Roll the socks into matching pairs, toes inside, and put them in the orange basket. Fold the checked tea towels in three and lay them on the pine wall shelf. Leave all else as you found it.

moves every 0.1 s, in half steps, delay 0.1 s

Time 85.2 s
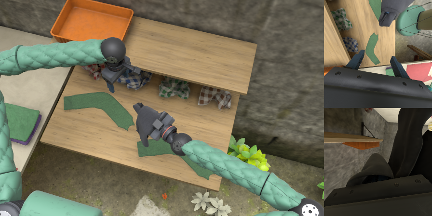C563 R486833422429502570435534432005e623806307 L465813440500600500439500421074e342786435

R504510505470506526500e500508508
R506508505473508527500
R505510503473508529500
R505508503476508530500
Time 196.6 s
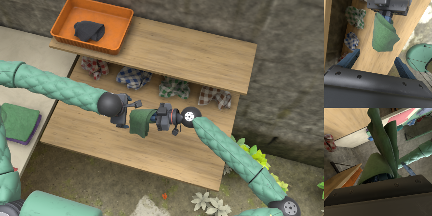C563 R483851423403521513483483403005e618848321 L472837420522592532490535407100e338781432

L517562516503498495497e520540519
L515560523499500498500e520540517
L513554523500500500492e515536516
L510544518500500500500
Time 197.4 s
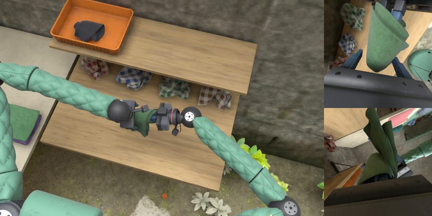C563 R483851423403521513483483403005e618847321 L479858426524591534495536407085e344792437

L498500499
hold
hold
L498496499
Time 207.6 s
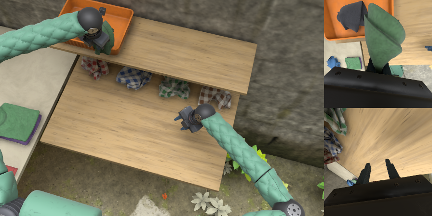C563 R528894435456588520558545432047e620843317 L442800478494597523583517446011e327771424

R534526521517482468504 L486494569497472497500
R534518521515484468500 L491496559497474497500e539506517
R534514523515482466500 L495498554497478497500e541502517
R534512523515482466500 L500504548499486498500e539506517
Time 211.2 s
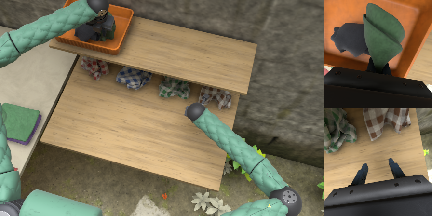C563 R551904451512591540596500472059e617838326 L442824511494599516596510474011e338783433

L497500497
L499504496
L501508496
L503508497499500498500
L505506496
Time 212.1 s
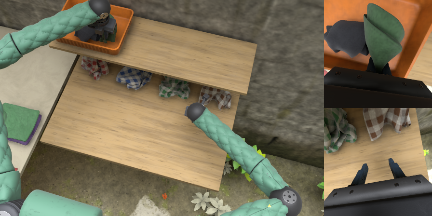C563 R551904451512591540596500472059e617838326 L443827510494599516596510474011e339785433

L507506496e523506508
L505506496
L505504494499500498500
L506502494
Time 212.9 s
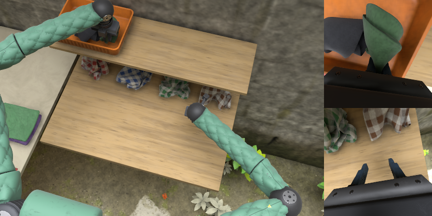C563 R551904451512591540596500472059e617838326 L447830509496599514596508473011e341786434

L508502493499500498500
L506502494
L506502494499500496500
L509502495
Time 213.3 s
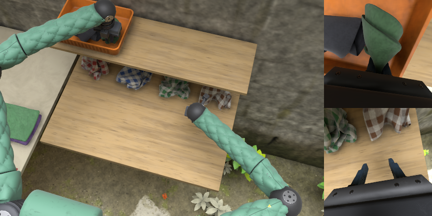C563 R551904451512591540596500472059e617838326 L449831508496599513596507472011e342786435

L509500495
L507500496498498499500
hold
hold
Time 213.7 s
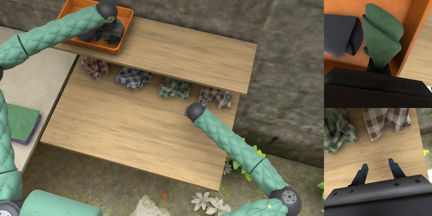C563 R550904451512591540596500472059e617838326 L451832507498599512596506472011e343787436

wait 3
L497496497
hold
hold
L495498497500500500504
hold
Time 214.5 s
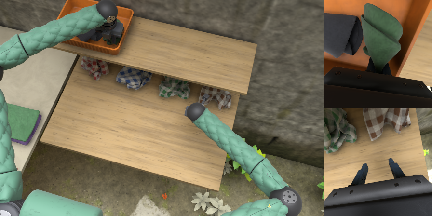C563 R551904451512591540596500472059e617838326 L452832507498599511596505473011e343787436

L497498497502500499510
L497496497502500499505
L497494497500500500506
hold
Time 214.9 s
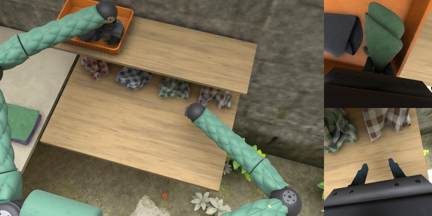C563 R551904451512591540596500472059e617838326 L451832507498599512596506472021e343787435

L497494497500500500512
L496494495
L495492489
L493490483500500500504
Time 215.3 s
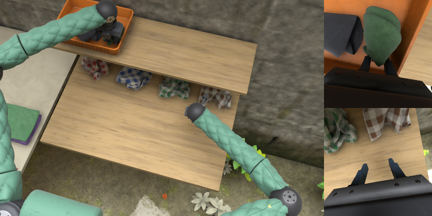C563 R551904451512591540596500472059e617838326 L451832507498599512596506472033e343787435

L491488478500500500507e502496499
L491488478
L492486480499500498505
L491482484
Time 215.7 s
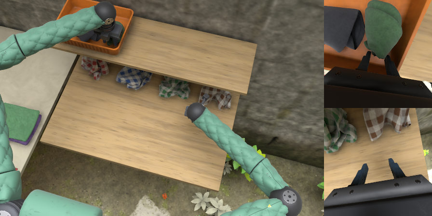C563 R550904451512591540596500472059e617838326 L450830503497599512596506472040e340785434

L491476490500500500504
L490468495
L487460498500500500504
L483452499
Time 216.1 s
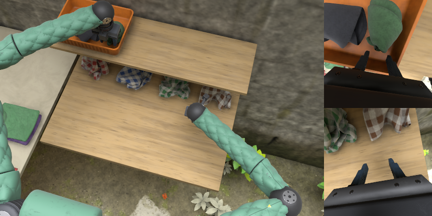C563 R551904451512591540596500472059e617838326 L449826501498599512596506472049e339784433

L479446500500500500505
L477440501e511480496
L475434501e513476496
L477438501e514482498
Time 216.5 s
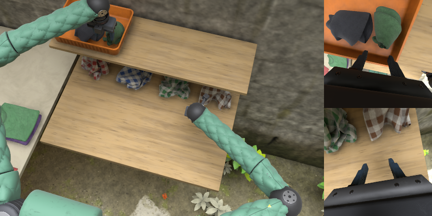C563 R550904451512591540596500472059e617838326 L445815501498599512596505472058e337780431

L482450501e515490500
L490468501
L494486500500500500503
L498496499
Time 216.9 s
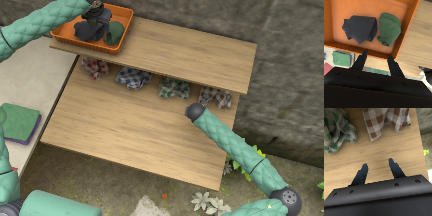C563 R550904451512591540596500472059e617838326 L442805502498599512596505472058e337775430

hold
hold
hold
L490498503499508498500
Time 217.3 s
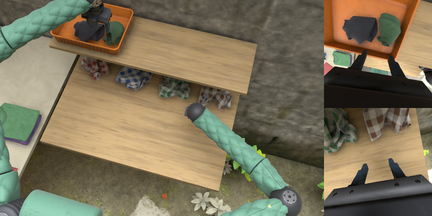C563 R550904451512591540596500472059e617838326 L442805502498599512596506472061e337775430

L484498509497518497506
L475498514495528497500
L472498517495536497504
L470498519496538495500
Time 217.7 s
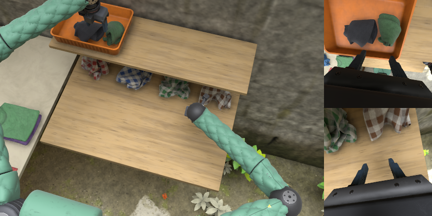C563 R550904451512591540596500472059e617838326 L439805504501600509591503458071e335777430

L471498521496540495505e503522510
L470498519494540495500e507518508
L472498519494540495504e512520511
L476498518494538495500e514522512
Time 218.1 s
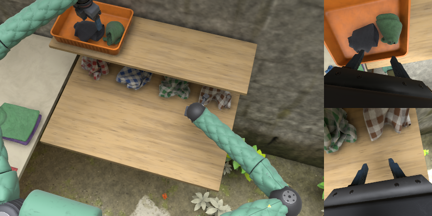C563 R550904451512591540596500472059e617838326 L434805509506600505577499436076e333781430

L474498518494540495505e517520514
L474498516494540495500
L474500516494540495504
L476500518496538495500
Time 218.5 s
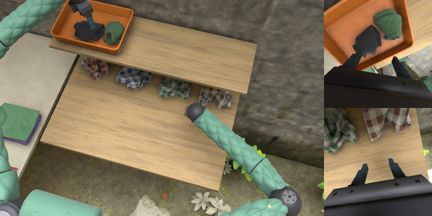C563 R550904451512591540596500472059e617838326 L428805513510599498553493415089e332784431

L476500518496540495504
L477502515493540498500
L479504515492538500503e543510516
L479508515491538499500e543510516
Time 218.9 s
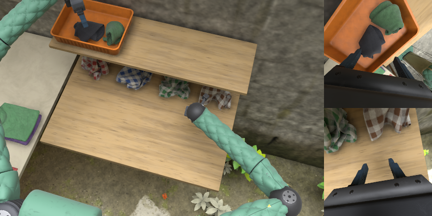C563 R550904451512591540596500472059e617838326 L424806517511599491529488405093e334787433

L477512515491538499503e546514520
L477520513490538501500e547510517
L479524515490540501503e550496512
L481526514492540500500e552494513
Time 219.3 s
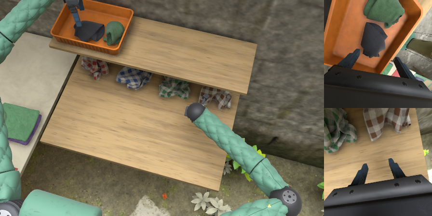C563 R550904451512591540596500472059e617838326 L419810521507598480498480402102e338788434

L481524514492536500500e553492511
L482522510494530500500e548498513
L487514506496522499500
L492508502498512501500
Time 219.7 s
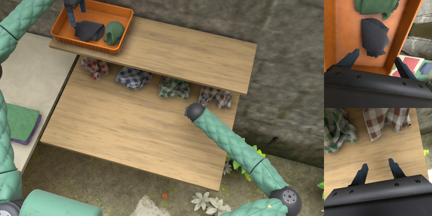C563 R550904451512591540596500472059e617838326 L416815524502596473474475407102e343785435

L496502499498504501503
hold
hold
hold
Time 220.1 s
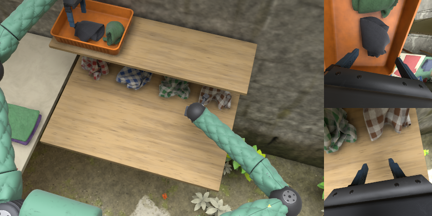C563 R550904451512591540596500472059e617838326 L416816525501596472471474408105e344786435

hold
L501508496502500499500
L504520493
L505526490502500501500
L505524490502500501504
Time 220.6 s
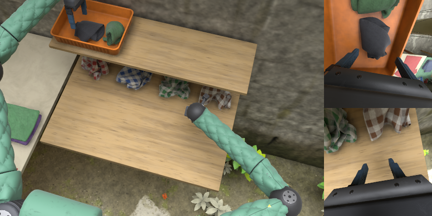C563 R550904451512591540596500472059e617838326 L416818524501596473471474408105e343787436

L505524490
L505524490502500499505
L505524490
L503524491502500499500e517512509
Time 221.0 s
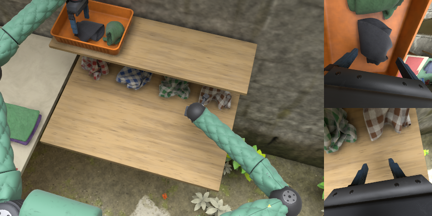C563 R550904451512591540596500472059e617838326 L418824523500597474471475408110e341790436

L500514494
hold
hold
L499496498
L499498498500500500494
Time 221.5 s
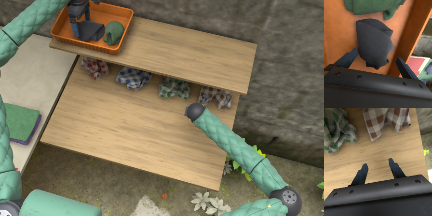C563 R550904451512591540596500472059e617838326 L419828522500597475471476407110e340790435

L499500498
L499504498500500500494
L499504498
L499504498500500500494
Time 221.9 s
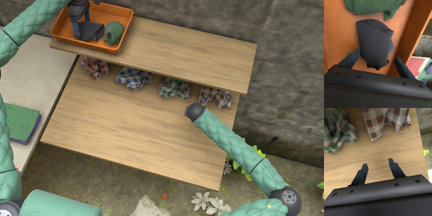C563 R550904451512591540596500472059e617838326 L419828522500597475471476407098e340791436

L499504498
L500504500500500500494
L498504501
L498504501502500499494
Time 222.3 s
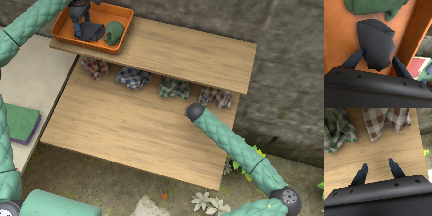C563 R550904451512591540596500472059e617838326 L419830522500597475471476407086e340791436

L498504499
L499504498500500500494
L500504500
L500502500500500500494
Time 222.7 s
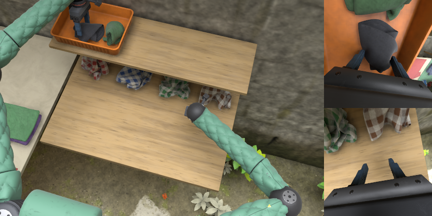C563 R550904451512591540596500472059e617838326 L419831522500597475471476407074e340792436

hold
L497498497500500500494
hold
L497498497500500500494
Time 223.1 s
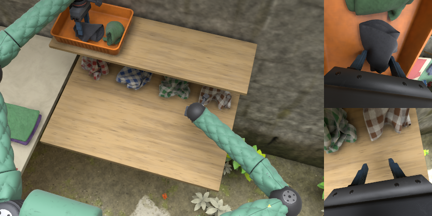C563 R550904451512591540596500472059e617838326 L419832523500597475471476407062e340792436

hold
L499498498500500500494
hold
L499498496500500500494
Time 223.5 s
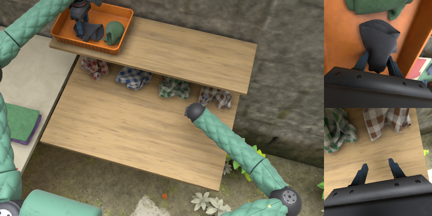C563 R550904451512591540596500472059e617838326 L419832523500597475471476407051e340792436

hold
L497496497500500500494
L498496499
L498498499500500500494
